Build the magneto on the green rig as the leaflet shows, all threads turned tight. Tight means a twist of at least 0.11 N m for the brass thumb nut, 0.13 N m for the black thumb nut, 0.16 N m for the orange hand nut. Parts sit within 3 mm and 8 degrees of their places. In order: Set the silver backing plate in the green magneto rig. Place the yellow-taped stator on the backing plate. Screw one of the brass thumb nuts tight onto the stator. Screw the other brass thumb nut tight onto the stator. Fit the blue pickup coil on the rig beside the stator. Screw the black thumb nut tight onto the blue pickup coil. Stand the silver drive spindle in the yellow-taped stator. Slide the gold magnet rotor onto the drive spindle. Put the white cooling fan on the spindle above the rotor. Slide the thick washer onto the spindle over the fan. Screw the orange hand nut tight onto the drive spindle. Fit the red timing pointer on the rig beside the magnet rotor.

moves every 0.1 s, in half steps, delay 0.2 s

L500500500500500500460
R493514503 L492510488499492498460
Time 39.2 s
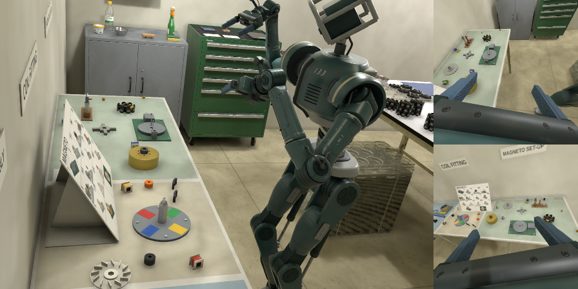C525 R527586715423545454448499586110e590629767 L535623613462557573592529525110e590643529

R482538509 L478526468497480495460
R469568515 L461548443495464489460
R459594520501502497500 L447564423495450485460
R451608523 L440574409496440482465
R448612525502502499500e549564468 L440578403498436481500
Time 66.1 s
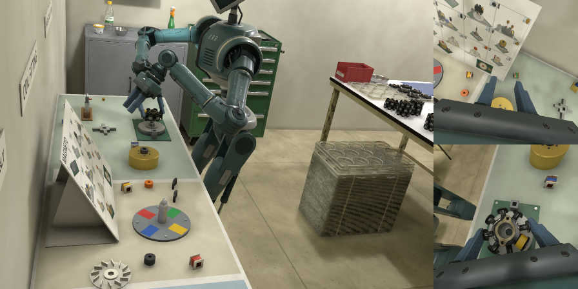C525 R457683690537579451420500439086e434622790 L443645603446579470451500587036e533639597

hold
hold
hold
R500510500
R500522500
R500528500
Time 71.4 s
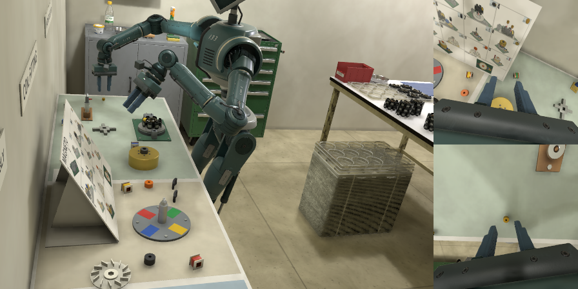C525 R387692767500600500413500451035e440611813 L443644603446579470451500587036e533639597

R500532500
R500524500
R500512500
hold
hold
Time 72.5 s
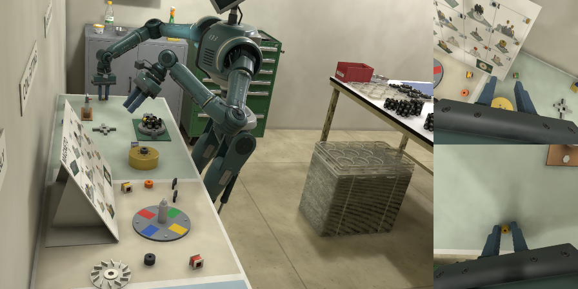C525 R387701767500600500413500451015e439615811 L443644603446579470451500587036e533639597

R500496500
R502480499
R505464493500494500500
R527464469502474499500
R548472443502450499500
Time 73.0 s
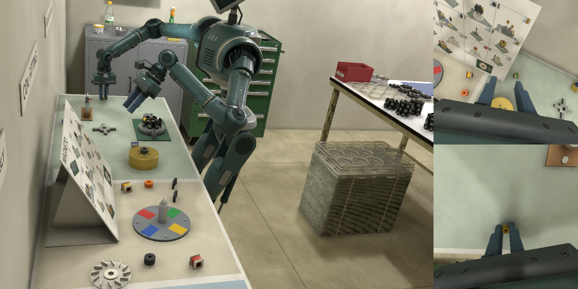C525 R387698767500600500413500450014e440613812 L443644603446579470451500587036e533639597

R562480430500438500500
R565482427499434498500
R565482424499432498500
R565482422500434500500e486482471
R565482424500434500500
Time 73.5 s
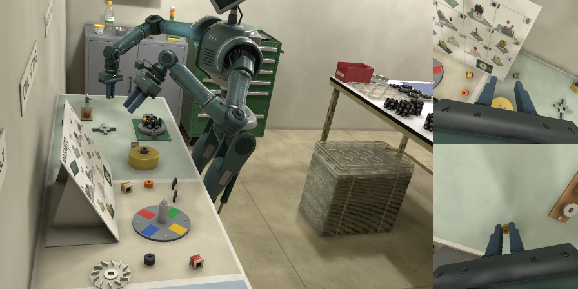C525 R401691751500600500448500415014e438610809 L443644603446579470451500587036e533639597

R566482426502434499500
R565482424499432498500
R565482424499432498500
R565484424500434500500
R564482425500434500500
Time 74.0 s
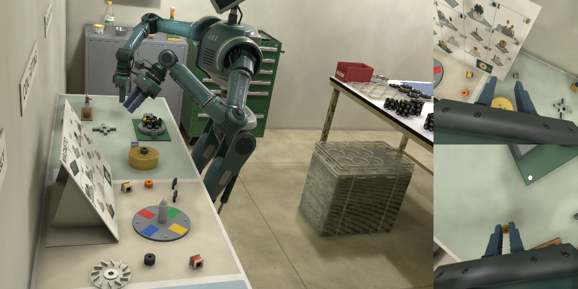C525 R419686730499600500508500400014e434607798 L443644603446579470451500587036e533639597

R564482425500434500500
R565482424499434498500
R565482424499434498500
R564482425500434500500e498490419
R565482424500434500500e503488419
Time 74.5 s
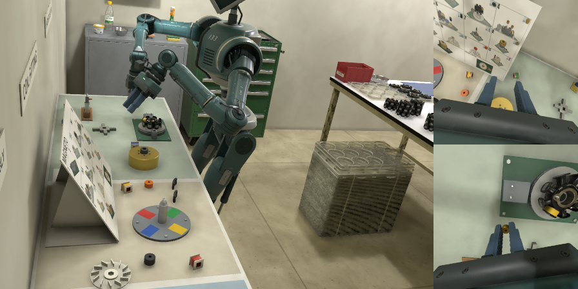C525 R437682710499600500565500424014e431605779 L443644603446579470451500587036e533639597

R564484425500434500500e507492419
R561488428499438498500e511500421
R552494437499446498500e513502431 Le503500501
R535516461498464501500
R515530484498484501500
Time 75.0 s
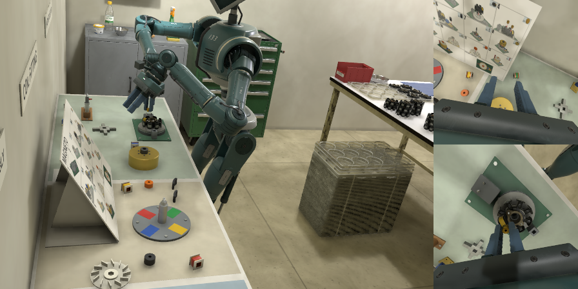C525 R454677690500600500596500474014e434604758 L443644603446579470451500587036e533639597

R501522497
R500508500
hold
hold
R500502500502500499500
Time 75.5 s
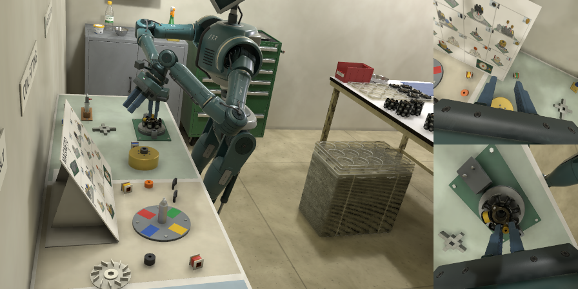C525 R457682686499600499599501485014e434606755 L443644603446579470451500587036e533639597

R502506499501500497500
R503510501
R503514501
R500514500
R499510498
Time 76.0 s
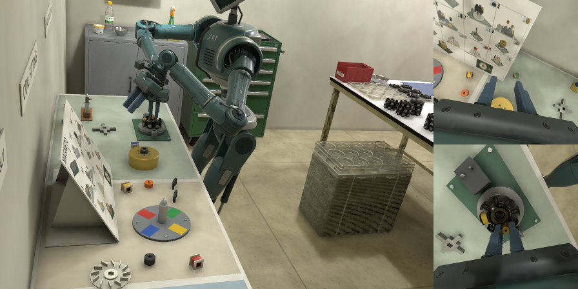C525 R458684686501600499599499485014e435608755 L443644603446579470451500587036e533639597

R500506500
hold
hold
R499502498500546500500
R499502498500594500500
R499502498500614500500
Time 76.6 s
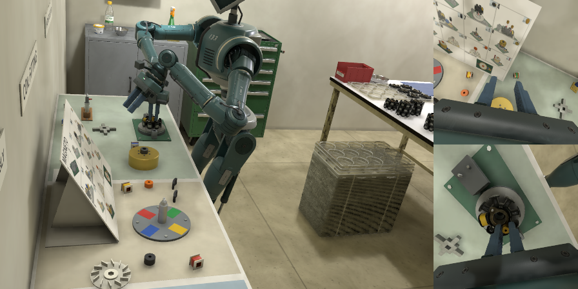C525 R458685686501600499598499482014e435609755 L443644603446579470451500587036e533639597

R499500498500614500500
R499500498500616500500
R499500498500616500500
R499500498500614500500
R497500499500614500500
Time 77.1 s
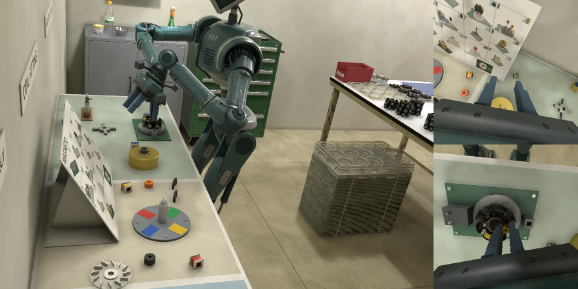C525 R458685686501600499535499406014e435611755 L443644603446579470451500587036e533639597

R497500499500614500500
R497500499500614500500
R497500499500614500500e500502500
R497500499500614500500
R499500498500614500500
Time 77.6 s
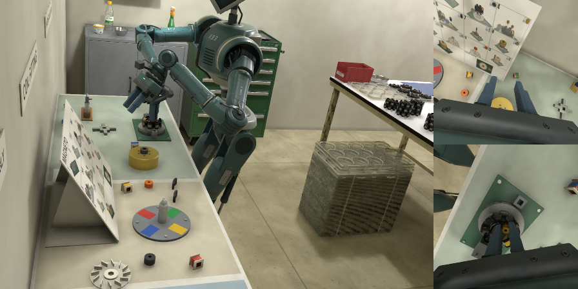C525 R458685686501600499436499423014e435613756 L443644603446579470451500587036e533640597

R499500498500614500500
R500500500500614500500
R500500500499614498500
R500500500499614498500
R500500500500614500500
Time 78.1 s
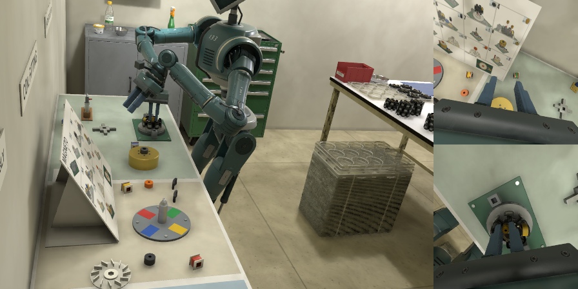C525 R458685686500600499402500518014e435615757 L443644603446579470451500587036e533640597

R499500498502614499500
R499500498499614498500
R499500498500614500500
R499500498500614500500
R499500498500614500500
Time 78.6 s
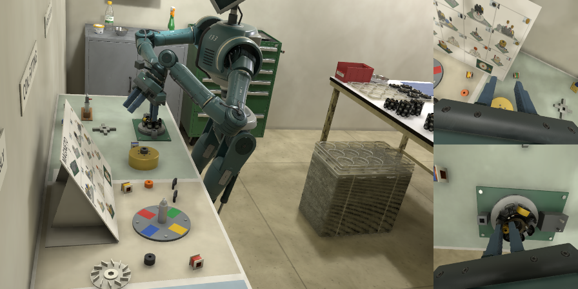C525 R458685686500600499467501594014e435619757 L443644603446579470451500587036e533640597

R499500498500614500500
R499500498500614500500
R499500498500606500500
R499500498500568500500e502504499
hold
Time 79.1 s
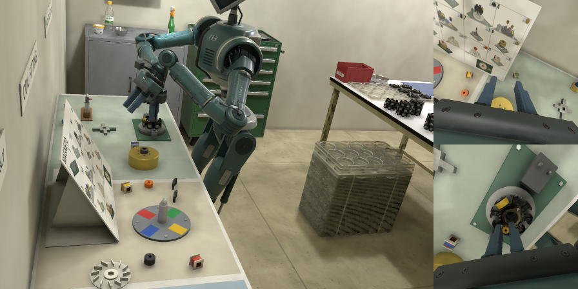C525 R458685686500600499565500576014e436624758 L443644603446579470451500587036e533640597

hold
hold
R499500498500500500510
hold
hold
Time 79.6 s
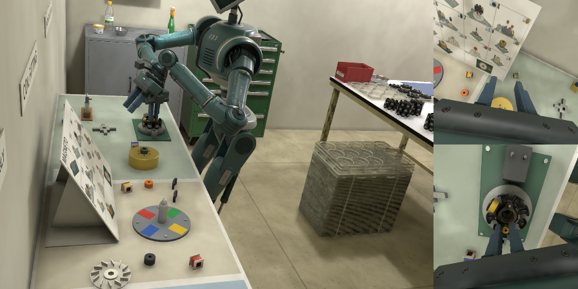C525 R458685686500600499579500561016e436624758 L443644603446579470451500587036e533639597

hold
R500500500500472500500
R500500500500426500500
R500500500500394500500
R500498500500384500500
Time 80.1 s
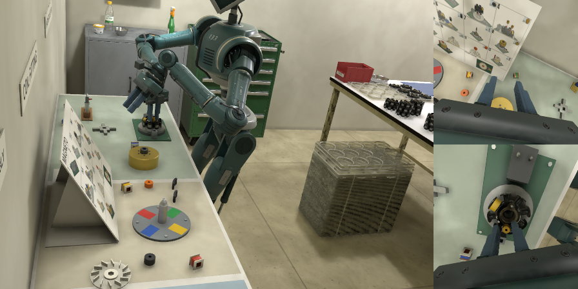C525 R458685686500600499562501579024e436623758 L443644603446579470451500587036e533639597

R500498500500382500500
R500500500500380500500
R502500499500380500500
R500500500500382500500
R500500500500380500500
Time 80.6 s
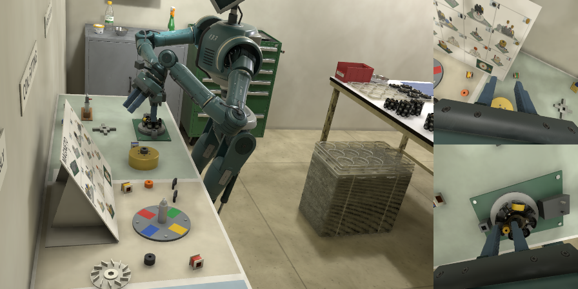C525 R458685686500600499459501591024e435618757 L443644603446579470451500587036e533639597

R500500500500380500500
R500500500499382498500
R500500500499382498500
R500500500500380500500
R500500500498380501500
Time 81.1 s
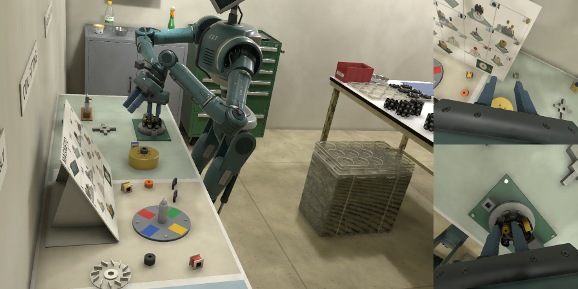C525 R458685686501600499400501505024e435615757 L443644603446579470451500587036e533639597

R500500500500382500500
R499500503500382500500
R500500500500382500500
R500500500500382500500
R500500500500380500500
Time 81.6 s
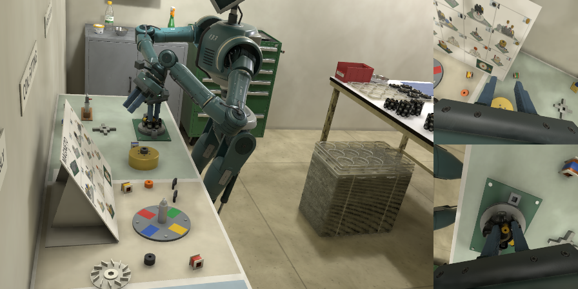C525 R458685686501600499450499413024e435612756 L443644603446579470451500587036e533639597

R500500500500382500500
R500500500500382500500
R500500500500380500500
R500500500500380500500
R500500500500382500500
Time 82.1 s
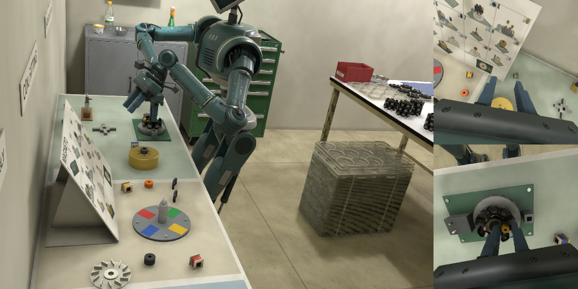C525 R458685686500600499555499417024e435610755 L443644603446579470451500587036e533639597

R500500500500382500500
R500500500500380500500
R500500500500406500500
R500500500500454500500
R500500500500488500500
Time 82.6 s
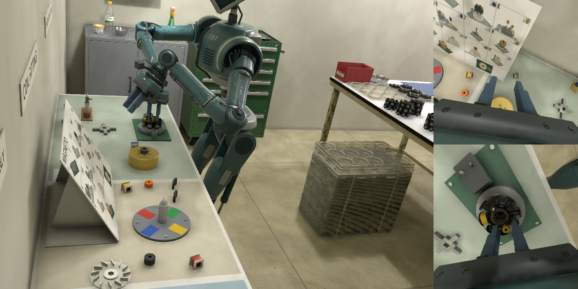C525 R458685686500600499600500504024e435609755 L443644603446579470451500587036e533639597

hold
hold
R500500500500500500476
hold
hold
hold
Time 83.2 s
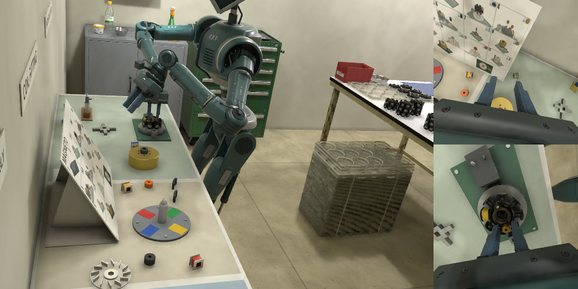C525 R458685686500600499599500510015e435609755 L443644603446579470451500587036e533639597

R498500501500528500500
R498500501500574500500e500498500
R498500501500606500500
R498500501502618499500
R500500500502620499500
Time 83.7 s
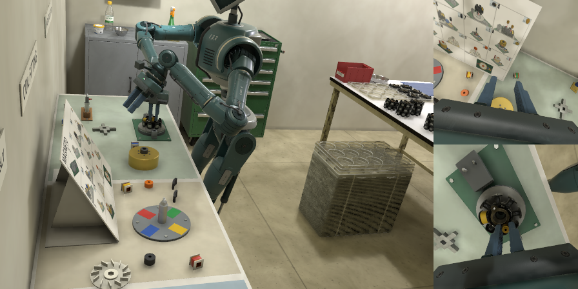C525 R458685686500600499597499475014e435609755 L443644603446579470451500587036e533639597

R500500500500620500500
R500500500500618500500
R500500500500618500500
R500500500500620500500
R500500500500620500500
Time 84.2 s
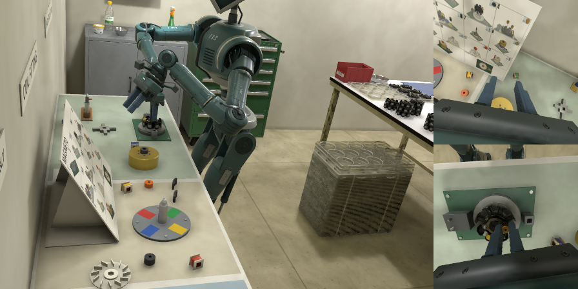C525 R458685686501600499522499402014e435611755 L443644603446579470451500587036e533639597

R500500500500620500500e500502500
R499500498500618500500
R499500498500618500500
R499500498500620500500
R499500498500620500500
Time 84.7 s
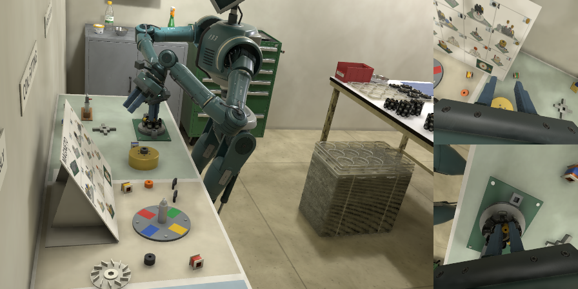C525 R458685686501600499423500436014e435613756 L443644603446579470451500587036e533639597

R499500498500618500500
R499500498500620500500
R499500498500620500500
R499500498500618500500
R499500498500618500500
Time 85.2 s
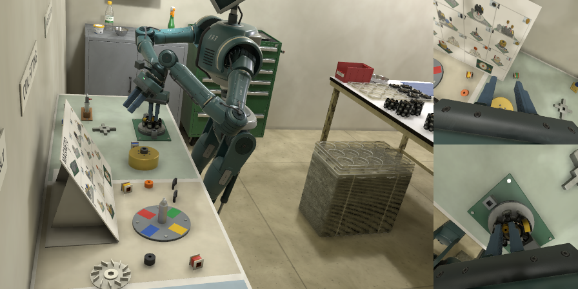C525 R458685686500600499409501540014e435616757 L443644603446579470451500587036e533639597

R499500498500620500500
R499500498500620500500
R499500498500620500500
R499500498500618500500e502508499
R499500498500620500500
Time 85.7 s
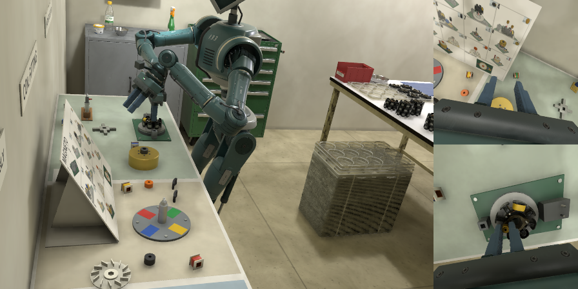C525 R458685686500600499494501600014e435620757 L443644603446579470451500587036e533639597

R499500498500620500500
R499500498500592500500
R499500498500546500500
hold
hold
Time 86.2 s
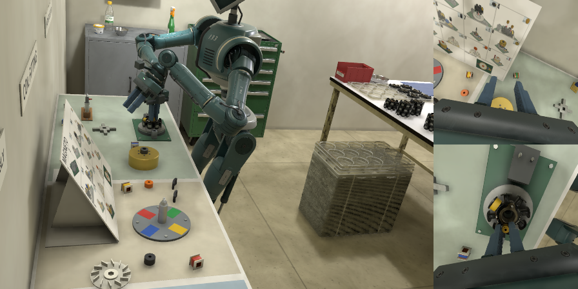C525 R458685686500600499578501562014e436623758 L443644603446579470451500587036e533639597

R499500498499500498510
hold
hold
R500500500500498500500
R501500502500490500500
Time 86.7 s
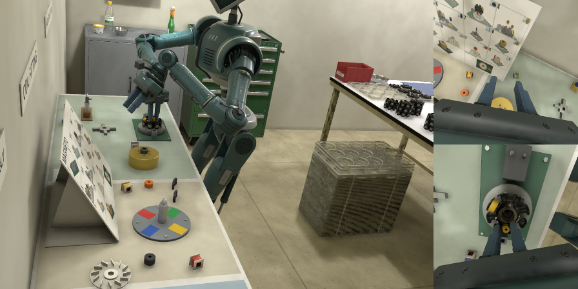C525 R458685686500600499580500560024e436623758 L443644603446579470451500587036e533639597

R501500502500450500500
R500500500500408500500
R500500500500386500500
R500500500500380500500
R500500500500380500500
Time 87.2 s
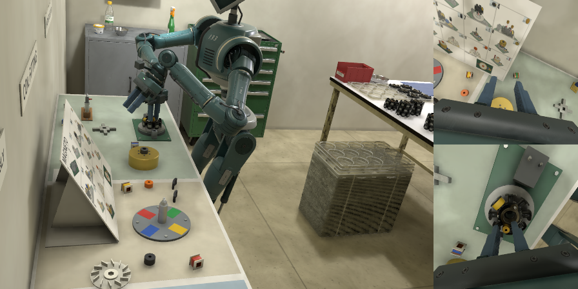C525 R458685686500600499545501589024e435621758 L443644603446579470451500587036e533639597

R500500500500382500500
R500500500498382501500
R500500500498380501500
R500500500500380500500
R500498500500380500500
